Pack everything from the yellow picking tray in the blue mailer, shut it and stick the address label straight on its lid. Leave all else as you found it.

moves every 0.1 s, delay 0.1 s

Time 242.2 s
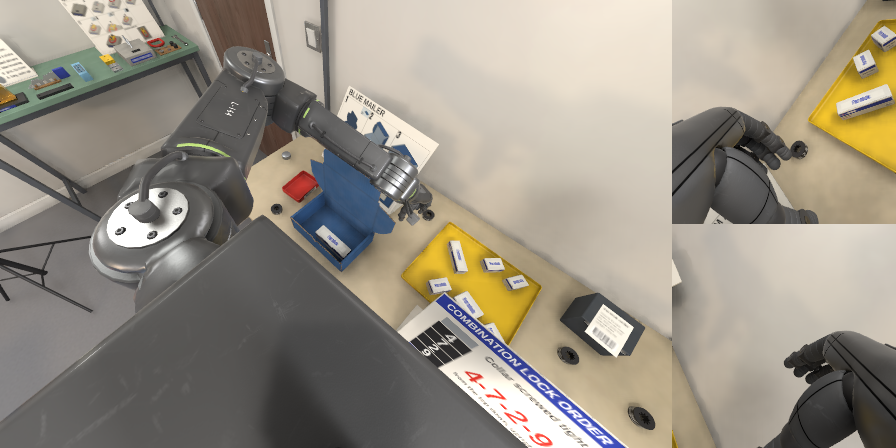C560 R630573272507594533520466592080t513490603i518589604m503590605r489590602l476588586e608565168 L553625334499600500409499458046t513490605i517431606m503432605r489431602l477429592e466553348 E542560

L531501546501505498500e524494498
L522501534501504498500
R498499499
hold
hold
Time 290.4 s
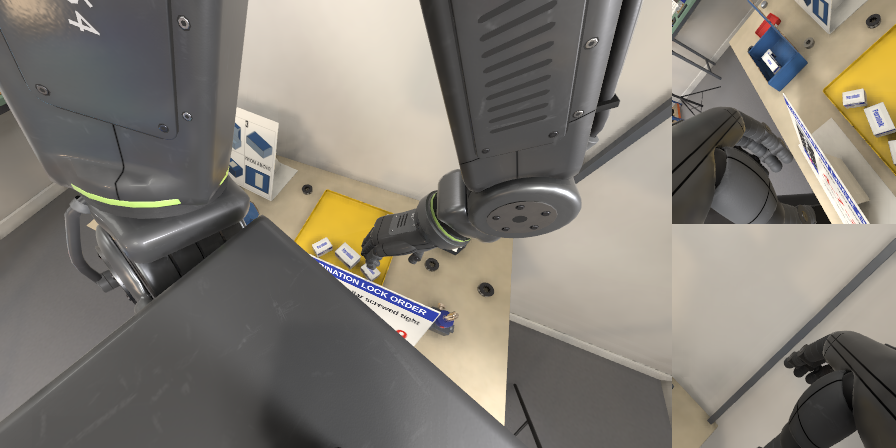C559 R628573273506594534520466592080t513490603i518589604m503590605r489590602l476588586e606566169 L523584284518597485591477465039t513486605i517435605m504435606r490435602l477433592e489479291 E542560

hold
hold
hold
hold
hold
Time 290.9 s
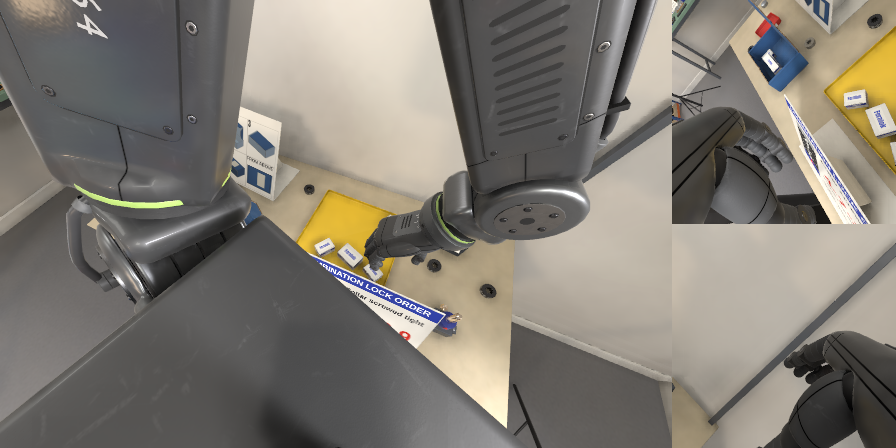C559 R630574273506594533520466592080t513490603i518589604m503590605r489590602l476588586e607566169 L525584284518597485591477465039t513486605i517435605m504435606r490435602l477433592e491479290 E542560

hold
L497500500
L502501500499504499500
L511503500496510498500
R500500499 L520506500493519495500e507510524
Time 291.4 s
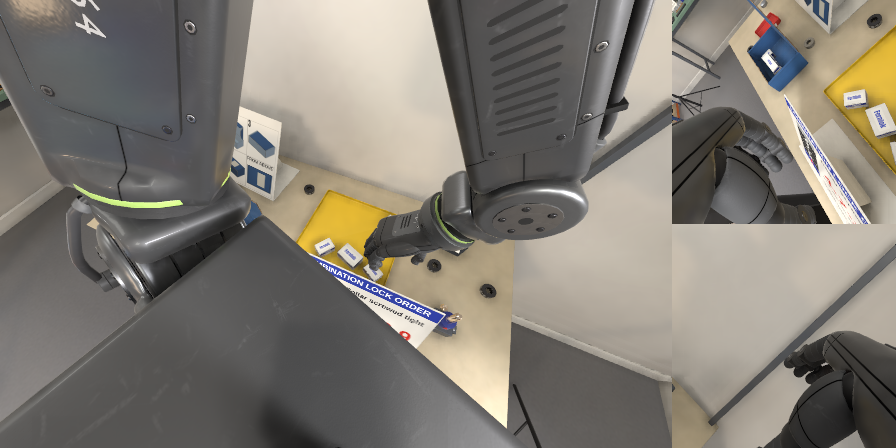C560 R630573273507594533520466592080t513490603i518589604m503590605r489590602l476588586e608566168 L525584284519597483590476463039t513486605i517435605m504435606r490435602l477433592e493479291 E542560

L530509501489527491500e508517537
L539512502486536487500e510525547
L549514503485543483500e511534555
L557516505485548478500e511544561
L564518509486550474500e509555565
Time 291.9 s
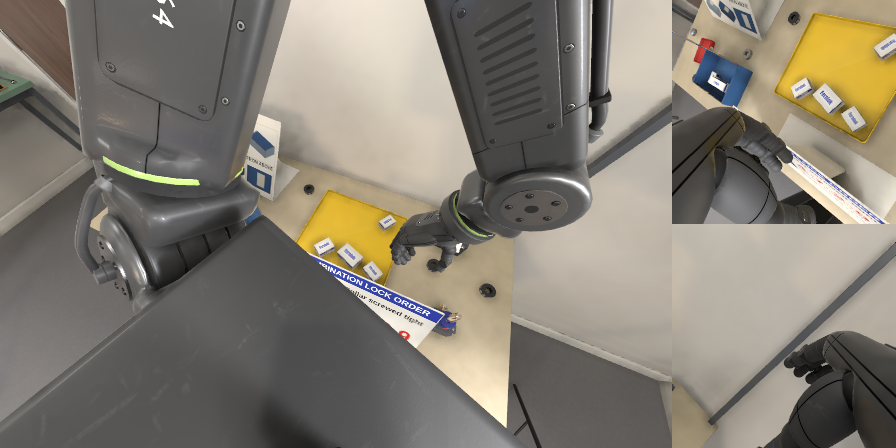C560 R630573273507594533520466592080t513490603i518589604m503590605r489590602l476588586e608566168 L544590283518587454552452430039t513486605i517435605m504435606r490435602l477433592e497491310 E542560

L567521517490550469500e504567566
L566526529495549466500e499578564
R498499500 L560534543501545465500e490586560
L550543557509541466500e483592552
L535555570516535468500e475594542
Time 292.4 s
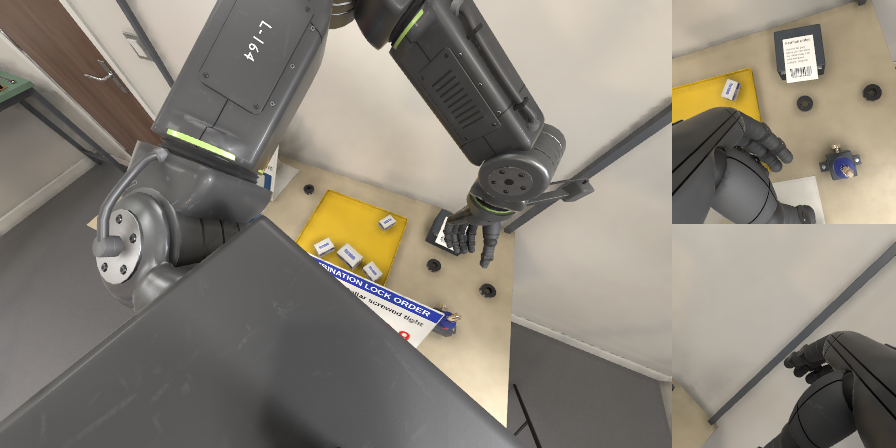C560 R629573272507594533520466592080t513490603i518589604m503590605r489590602l476588586e607565168 L569599293514575436479439424039t513486605i517435605m504435606r490435602l477433592e496523336 E542560

L517567579523530473500e467594533
L498577584529526480500e460591522
L478584583533523487500e457583512
L462586579535521494500e454573505
L450582570534519500500e456562499
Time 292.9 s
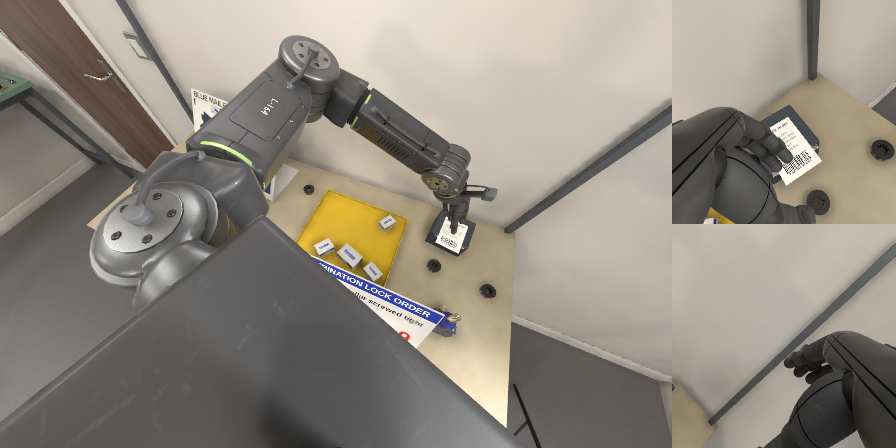C560 R629573272507594533520466592080t513490603i518589604m503590605r489590602l476588586e607565167 L573630326515590458432479430039t513486605i517435605m504435606r490435602l477433592e481559346 E542560

L444575559531517505500e459552495
L444563548527515507500e464541493
L451550536521512507500e471530493
L462535524516509506500e480520494
L476520513509505504500e489512496
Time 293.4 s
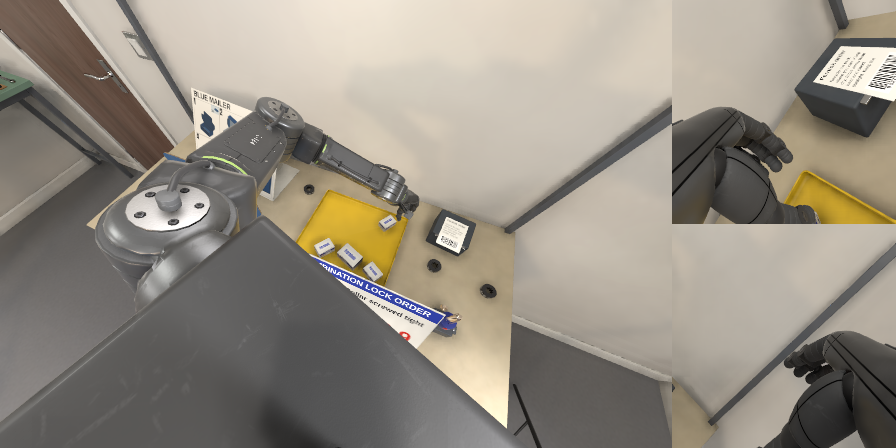C560 R630573272507594533520466592080t513490603i518589604m503590605r489590602l476588586e608565168 L552657350503600494418499443039t513486605i517435605m504435606r490435602l477433592e466575344 E542560

hold
L495503502
hold
L499499500
hold
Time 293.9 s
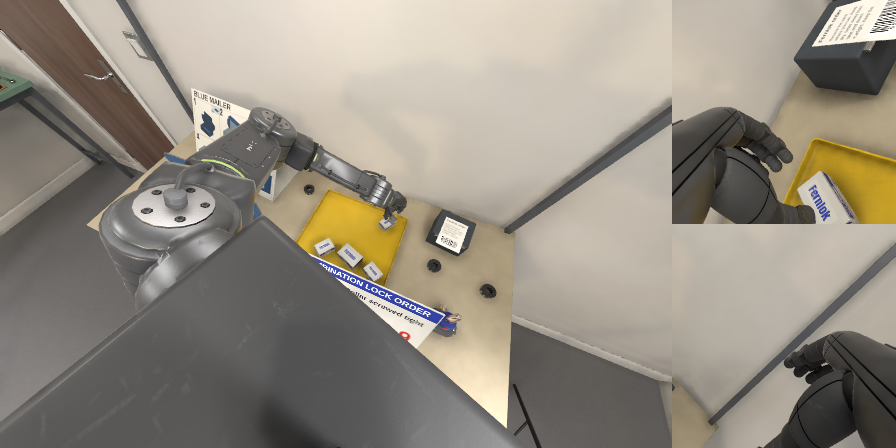C560 R630573272507594533520466592080t513490603i518589604m503590605r489590602l476588586e608565168 L548661352500600500416500446039t513486605i517435605m504435606r490435602l477433592e465576343 E542560

hold
hold
L500498499
L500497499
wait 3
L499503500t500502500i500498500m500498500r500498500l500498500
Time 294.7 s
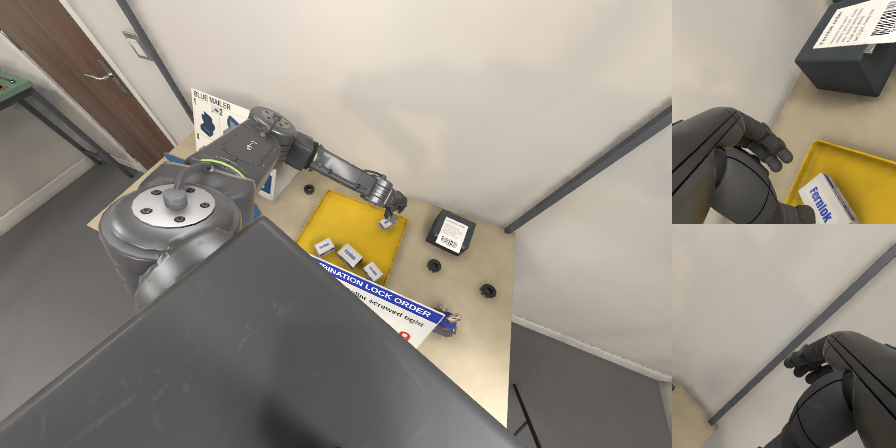C560 R630573272507594533520466592080t513490603i518589604m503590605r489590602l476588586e608565168 L548661352500600500416500446039t513486605i517435605m504434606r490435602l477433592e465576343 E542560

L498507500t500508500i500492500m500493500r500492500l500493500
L498514500t500513500i500487500m500488500r500487500l500489499
L498519501501499500500t500514500i500487500m500487500r500487500l500489497
L497523501
L498524500
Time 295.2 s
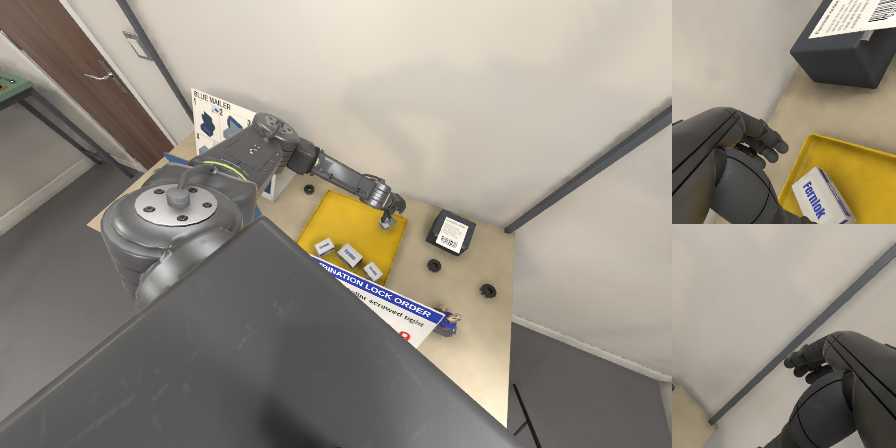C560 R630573272507594533520466592080t513490603i518589604m503590605r489590602l476588586e608565168 L548667353500600500416500445068t512501605i517420606m504420606r490420602l477421590e466580342 E542560

L498526500t500501500
L498526499
L499521499500500500500
L498516499
hold
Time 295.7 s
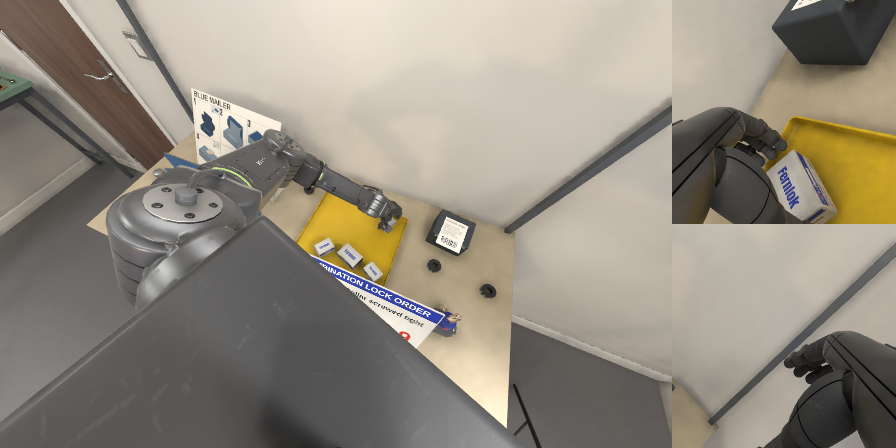C560 R630573272507594533520466592080t513490603i518589604m503590605r489590602l476588586e608565168 L548677353500600500416500445070t512502605i517419606m504419606r490419602l477421590e469586338 E542560

hold
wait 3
L499500500
L500501500
hold
hold
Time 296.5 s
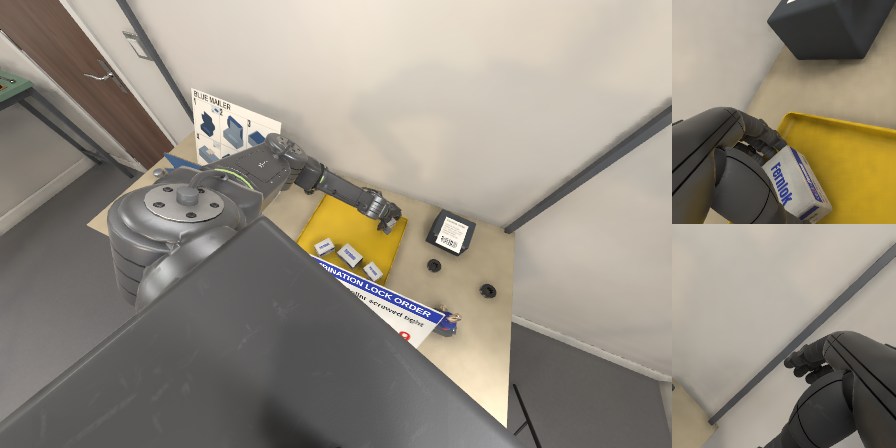C560 R630573272507594533520466592080t513490603i518589604m503590605r489590602l476588586e608565168 L548678353500600500416500445070t512502605i517419606m504419606r490419602l477421590e469587338 E542560

hold
Lt500498500i500502500m500502500r500502500l500504501
Lt500496500i500504500m500504500r500504500l500506501
Li500504500m500504500r500504500l500505501
Lt500496500i500504500m500505500r500505500l499502500
Lt500496500i500504500m500505500r500505500l499500499
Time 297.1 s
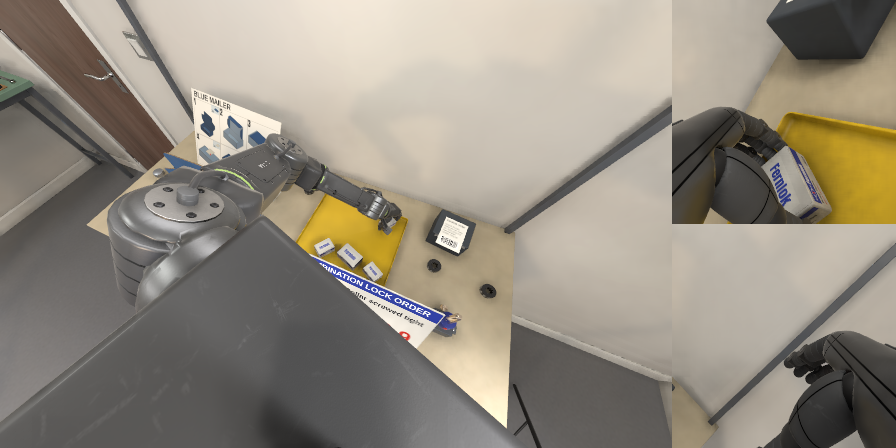C560 R630573272507594533520466592080t513490603i518589604m503590605r489590602l476588586e608565168 L548678353500600500416500445062t513498605i517424606m504424606r490424602l478431593e469587338 E542560

Li500504500m500505500r500505500l499499499
Lt500496500i500504500m500505500r500505500l499498498
Lt500496500i500504500m500505500r500505500
Lt500496500i500504500m500505500r500505500l499497498
Lt500501500i500504500m500500499r500500499l500494499
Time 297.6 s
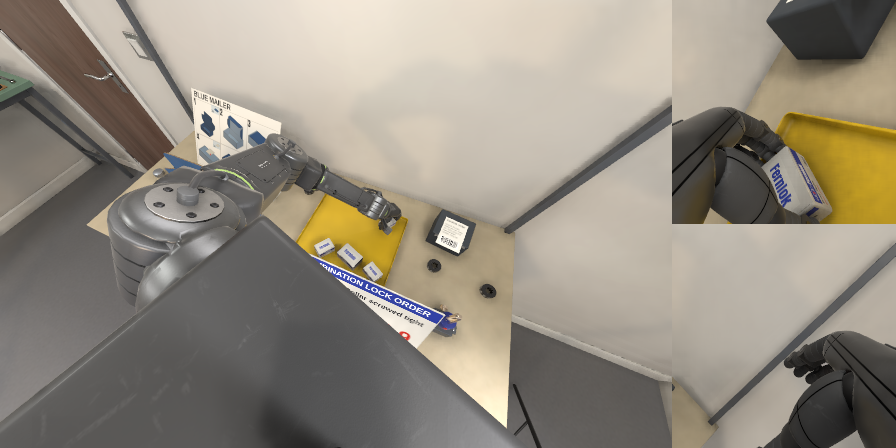C560 R630573272507594533520466592080t513490603i518589604m503590605r489590602l476588586e608565168 L548678353500600500416500445053t513495605i517429605m504430606r490430602l477430592e469587338 E542560

Lt500498500i500501500m500501499r500500499l500499500
Lt500489500i500503500m500502500r500501500
Lt501481499i500506500m500505500l500502500
Lt501480498i500508499m500506499r500502500l500501500
Li500510499m500507499r500503500l500501500
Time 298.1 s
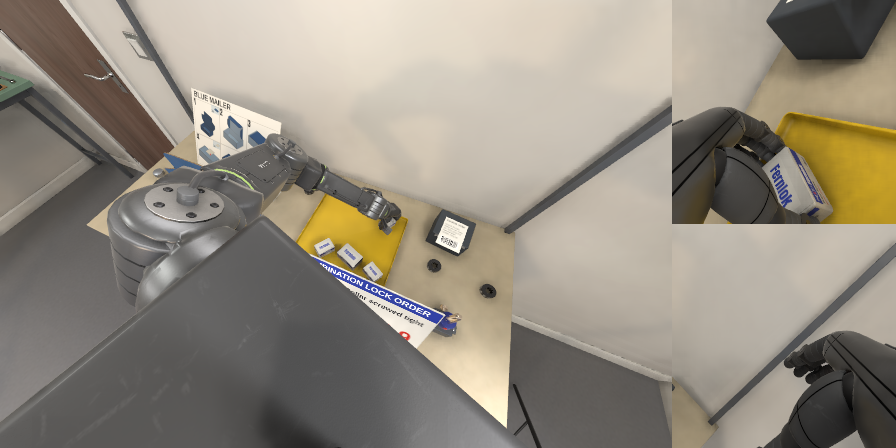C560 R630573272507594533520466592080t513490603i518589604m503590605r489590602l476588586e608565168 L548678353500600500416500445051t513493605i517430606m504430606r489430602l477429592e469587338 E542560

Lt500482498
L499497499l500501500
L498488499l500501500
L498477499e495484509
L499463500
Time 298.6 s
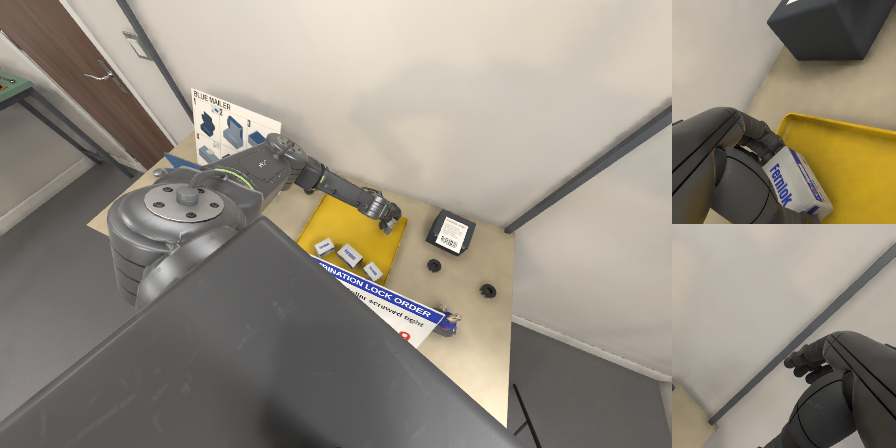C560 R630573272506594533520466592080t513490603i518589604m503590605r489590602l476588586e608565168 L548676353500600500416500445050t513493605i517430605m504430605r489431602l477430592e468585339 E542560

L501453499
L506446498500501500500
L511442496
L518441495499503500500t499482498l500501500e505466512
L523440495499504500500e511465511
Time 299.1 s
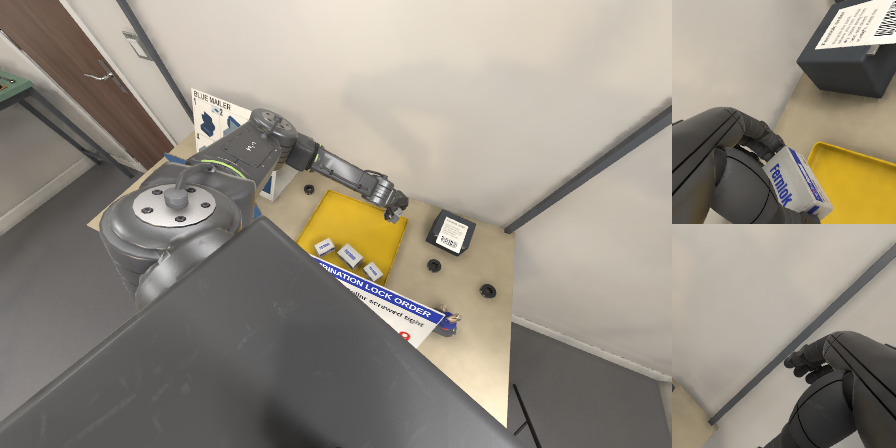C560 R630573272507594533520466592080t513490603i518589604m503590605r489590602l476588586e608565168 L552653352500600500416500446050t513493605i517430605m504430605r489431602l477431592e465573344 E542560

L526440494499504500500e515466509
L527440493500504500500e516468506
L523447494500504500500
L519457495
L511473496500502500500
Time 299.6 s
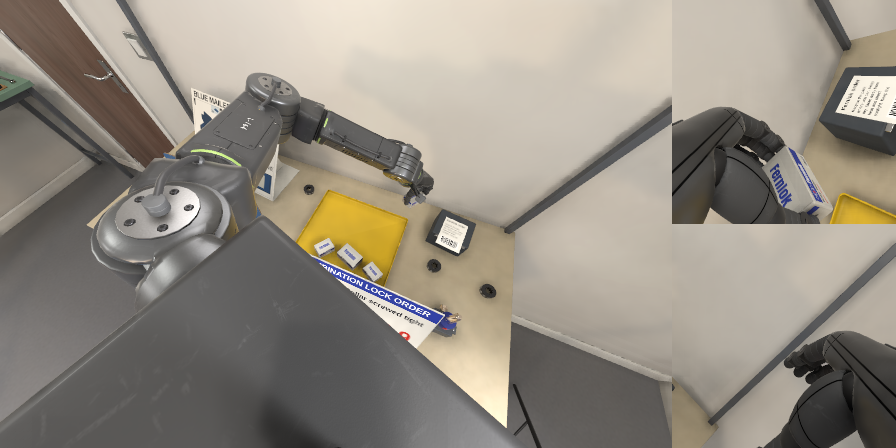C560 R630574272506594533520466592080t513490603i518589604m503590605r489590602l476588586e608565168 L561632350500600500413500451050t513493605i517430605m504430605r489431602l477431592e470560347 E542560

L505486497
hold
hold
hold
hold
B497506506
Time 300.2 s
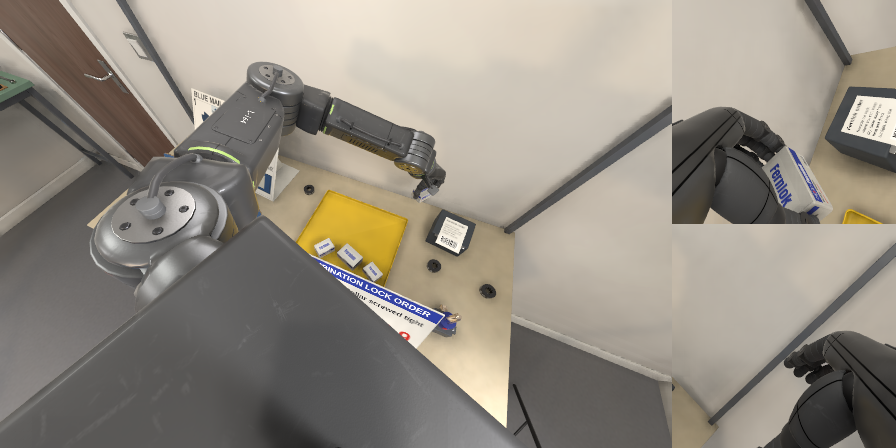C560 R630574272507594533520466592080t513490603i518589604m503590605r489590602l476588586e608565167 L564627349500600500412500452050t513493605i517430605m504430605r489431602l477431592e471559347 E542560

B491517516
B485529527
B479539536
B475546544
B472551549
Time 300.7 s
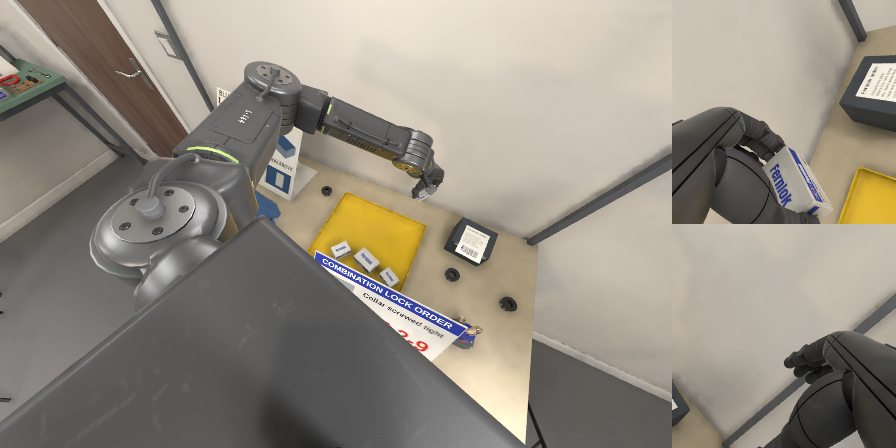C560 R628574273506594533520466592080t513490603i518589604m503590605r489590602l476588586e604565171 L562627350500600500412500452050t513493605i517430605m504430605r489431602l477431592e463559348 E542560

B470553551
L502499497 B471553550
B473549547
B476543541
B481534533
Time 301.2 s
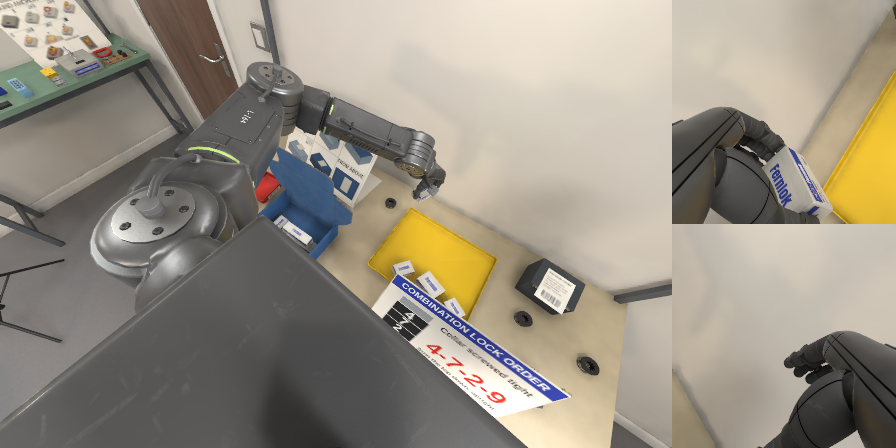C560 R630573272507594533520466592080t513490603i518589604m503590605r489590602l476588586e609565167 L564627349501600500412500452050t513493605i517430605m504430605r489431602l477431592e472559347 E542560

B487524523
Lt498482498r501503499l500501500 B494513512
hold
hold
L502499498500500501500
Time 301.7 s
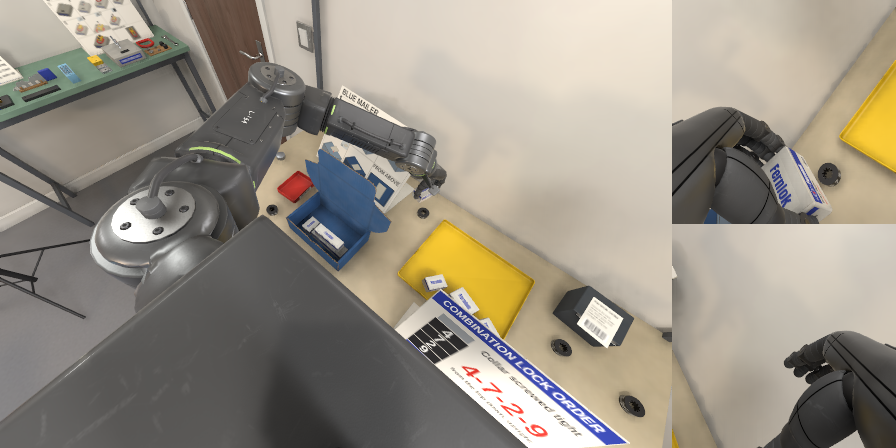C560 R631573272507594533520466592080t513490603i518589604m503590605r489590602l476588586e609566167 L565627349500600500412500452050t512493605i517431605m504430605r490430602l477432592e473559347 E542560

hold
hold
hold
Lt501482498m500507498r500503500l500501500
hold
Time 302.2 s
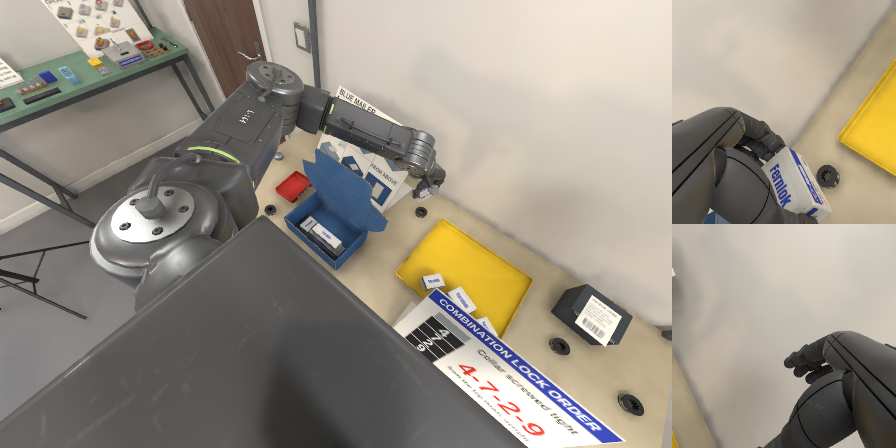C560 R630573272507594533520466592080t513490603i518589604m503590605r489590602l476588586e608565167 L564627349500600500412500452050t512493605i517431605m504430605r490430602l477432592e472559347 E542560

hold
hold
Ll500502500
hold
hold
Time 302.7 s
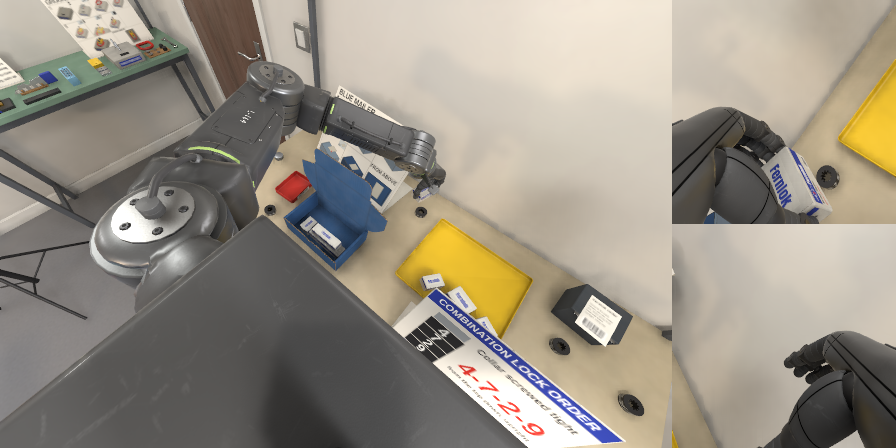C560 R629574272506594533520466592080t513490603i518589604m503590605r489590602l476588586e607565167 L564627349500600500412500452050t512493605i517431605m503431605r490431602l477434592e471559347 E542560

L493495493
L485490482500499500500
L474485469500497500500
L464481457500496500500
L457479451500496500500e472495501
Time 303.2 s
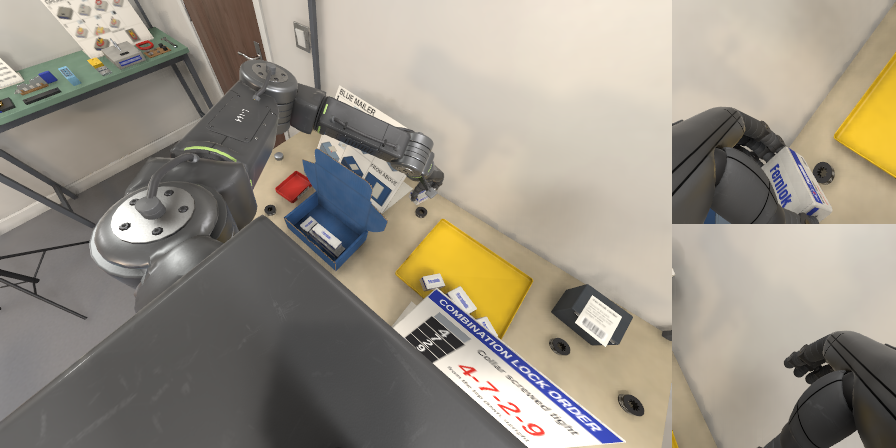C560 R629574272506594533520466592080t513490603i518589604m503590605r489590602l476588586e607565167 L558624343500600500413500450050t512493605i517431605m503431605r490431602l477435592e465558348 E542560

L454479448500496500500e474494500
L451483451499495500500e473496499
L447488456499495501500e470499497
L441499468499494501500e461503494
L437510483499494501500e451505489
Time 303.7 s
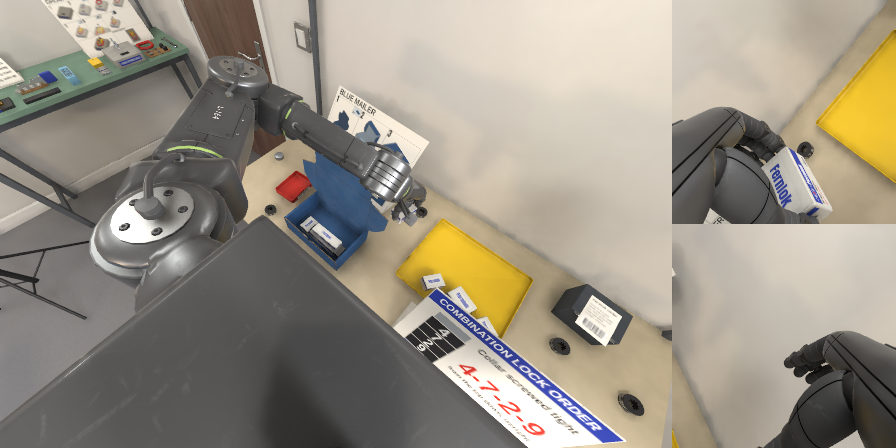C560 R630573272506594533520466592080t513490603i518589604m503590605r489590602l476588586e608566168 L538616323500600500417501444050t512493605i517431605m503431605r490431602l477435592e452557347 E542560

L437522500499494501500e441505484
L441530514500495500500e438503479
L445535523500495500500
L447537528500495501500
L449538530500495501500
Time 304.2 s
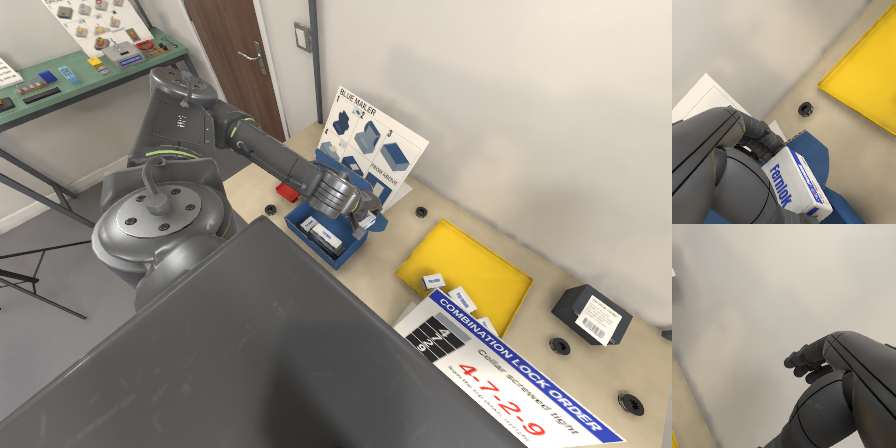C560 R630573272507594533520466592080t513490603i518589604m503590605r489590602l476588586e608566168 L514627326501600500422501438050t512493605i517431605m503431605r490431602l477435592e427558339 E542560

L449538531500496501500
L449538531500496501500t502481498r500503500
L449538531500496500500
L449538530500495500500
L449538530500495500500
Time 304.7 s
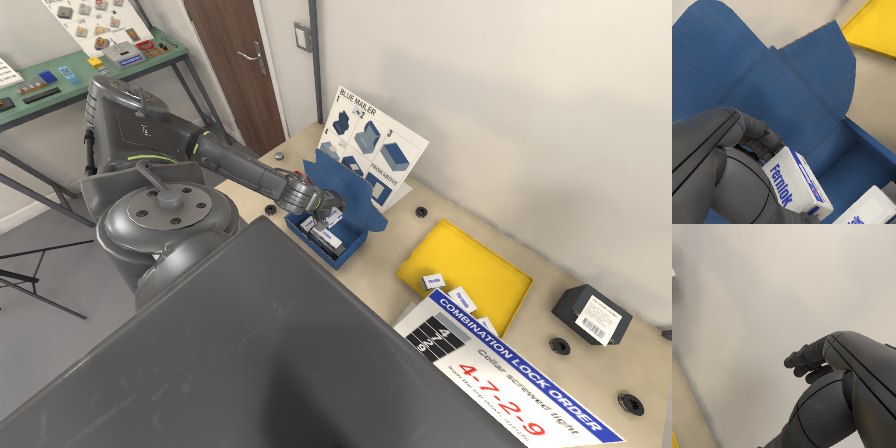C560 R630573272507594533520466592080t513490603i518589604m503590605r489590602l476588586e608566168 L491645341500600500426500432050t514493605i517431605m503431605r489431602l477435592e414556330 E542560

L454534528500496500500
L460529524500497500500t499481498r500503500
L471520517
L484511509501498501500
hold
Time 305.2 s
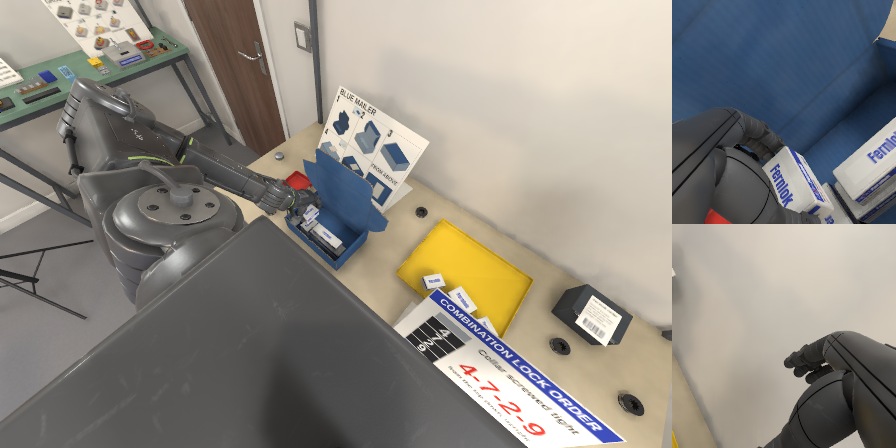C560 R630573272507594533520466592080t513490603i518589604m503590605r489590602l476588586e608566168 L477656351500600499429500429050t514493605i517431605m503431605r489431602l477435592e411556328 E542560

hold
hold
hold
hold
L500500499t498481498m501506499
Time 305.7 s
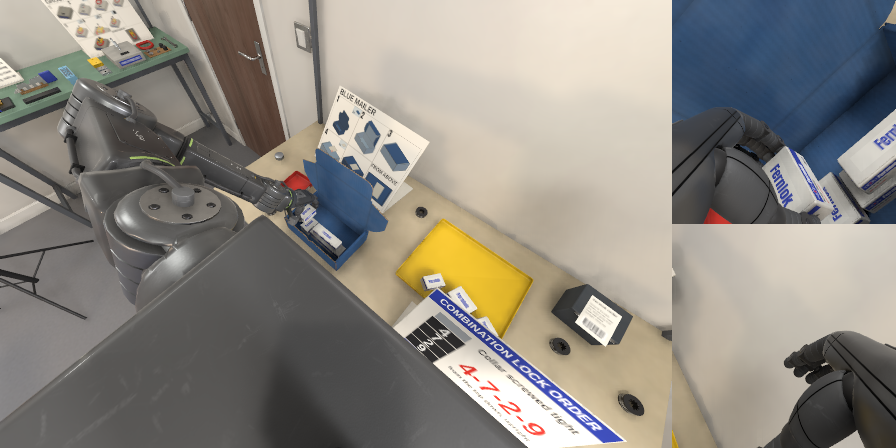C560 R630573272507594533520466592080t513490603i518589604m503590605r489590602l476588586e608566168 L476657351500600500430500429050t514493605i517431605m503431605r489431602l477435592e411556328 E542560

L500501499
hold
hold
hold
L500505499
L500512499
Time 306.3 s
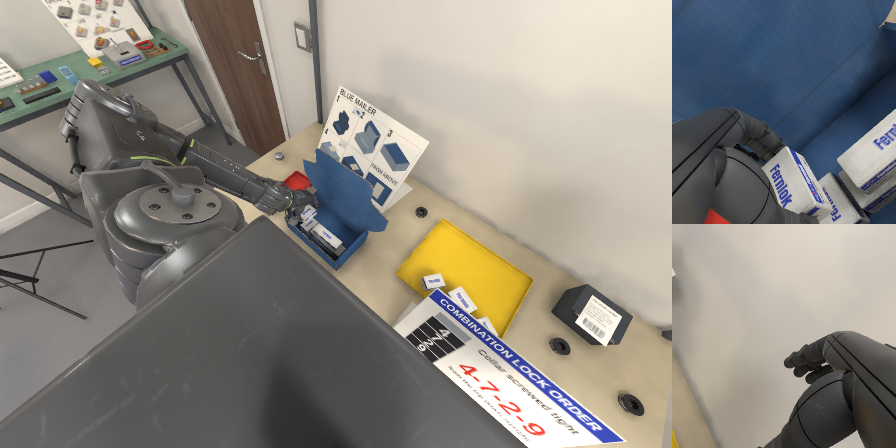C560 R630573272507594533520466592080t513490603i518589604m503590605r489590602l476588586e608566168 L476657351500600500430500429050t512493605i517431605m504431605r489431602l477435592e412556328 E542560

L500522499
L500529500
L500528499e518516511
L500522499
L500514499
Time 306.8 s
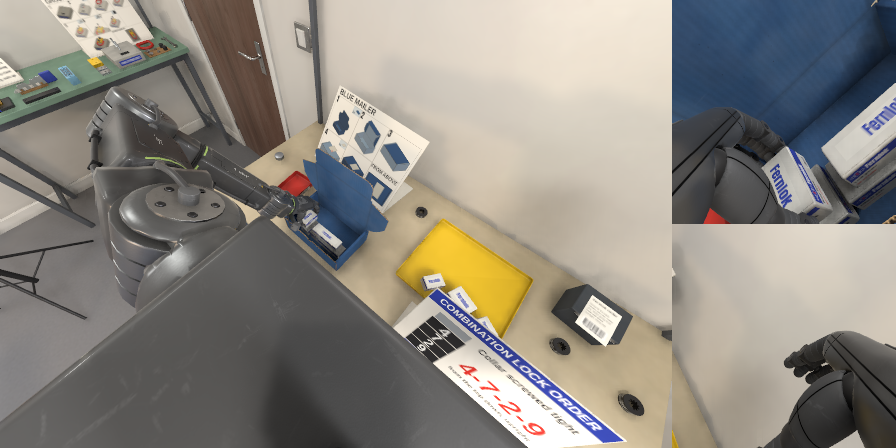C560 R630573272507594533520466592080t513490603i518589604m503590605r489590602l476588586e608566168 L477667351500600500430500429050t512493605i517431605m504431605r489431602l477435592e418562332 E542560

L499509499
L499505499
hold
hold
hold
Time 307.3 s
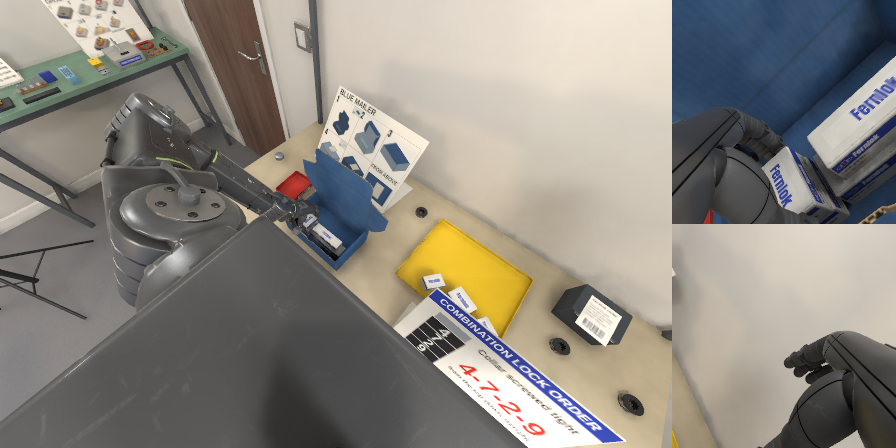C560 R630573272507594533520466592080t513490603i518589604m503590605r489590602l476588586e608566168 L477671351500600500430500429050t512493605i517431605m504431605r489431602l477435592e419564333 E542560

L500500499t500486499i499507500m500505500r501503500
Lt500495500i500502500m500502500r500501500
Lt500501500i500499500m500499500r500499500l500499500
Lt500501500i500499500r500499500l500498500
Lt500501500i500498500m500498500r500498500l500497500
Lt500502500i500498500m500497500r500497500l500497500
Lt500504500i500496500m500496500r500496500l500496500
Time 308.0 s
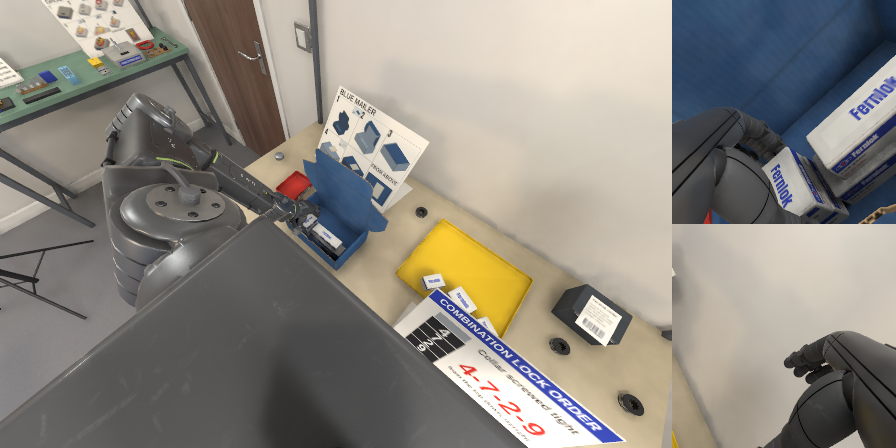C560 R630573272507594533520466592080t513490603i518589604m503590605r489590602l476588586e608566168 L477671351500600500430500429056t513497605i517428606m504427605r489428602l477432592e420564333 E542560

Lt500503500r500496500
Lt500501500i500497500m500497500r500496500l501495500
Lt500499500l501495500
L499497499r500499500
L499488499m499500500l500498499
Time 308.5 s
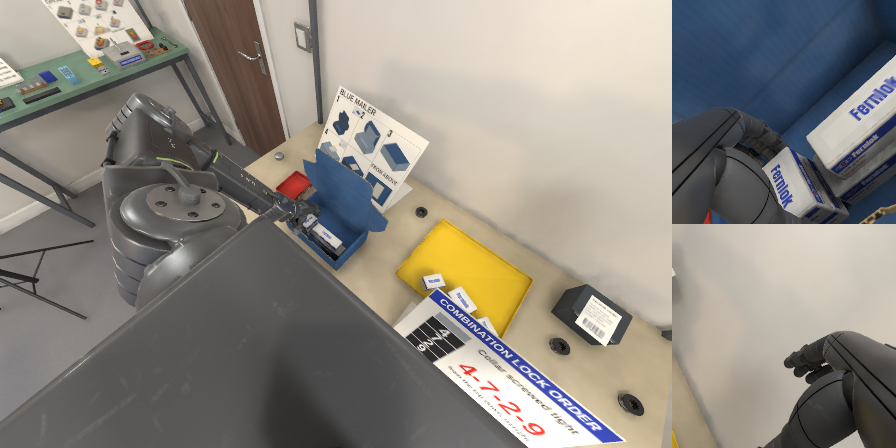C560 R630573272507594533520466592080t513490603i518589604m503590605r489590602l476588586e608566168 L477671351500600500430500429061t513498605i517424606m504424605r489424602l477424591e419564333 E542560

L500477499l499498499
L502464497
L506456493500501499500l499497499
L517455483501507499500
L529459473502514499500
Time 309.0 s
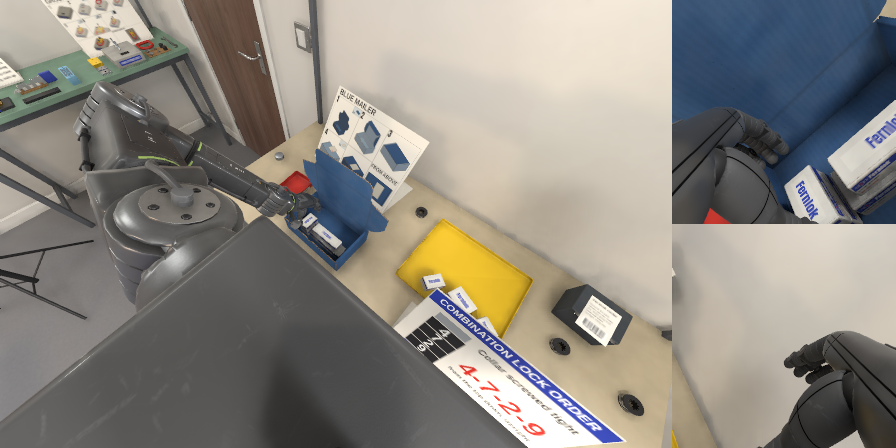C560 R630573272507594533520466592080t513490603i518589604m503590605r489590602l476588586e608566168 L479657349500600500429500430061t513498605i517424606m503424605r489424602l477425592e412557329 E542560

L538465466503519499500
L543469461503520499500
L545471460503520499500
L545471459503521499500
L546472460503521499500e522505517
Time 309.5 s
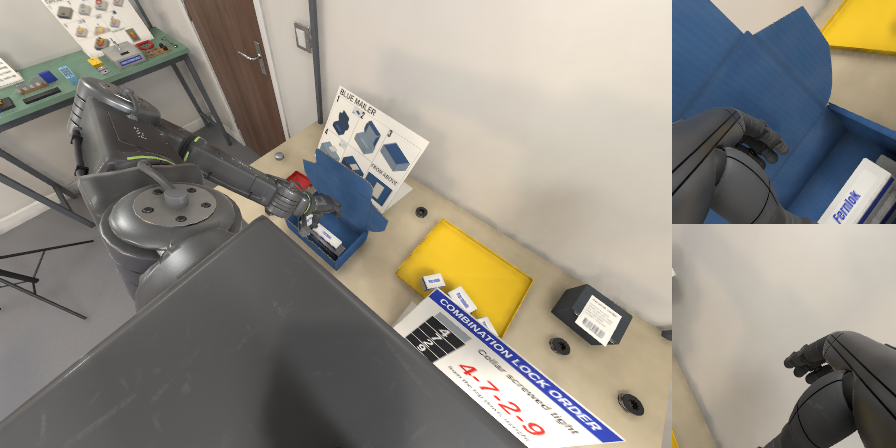C560 R630574273507594533520466592080t513490603i518589604m503590605r489590602l476588586e608566168 L496643334502600505412504453061t513498605i517424606m503424605r489424602l477424591e414557330 E542560

L547472462503521499500
L550474467503521499500
L554477472503522499500
L558480479503522499500
L560482485503522499500e560499526
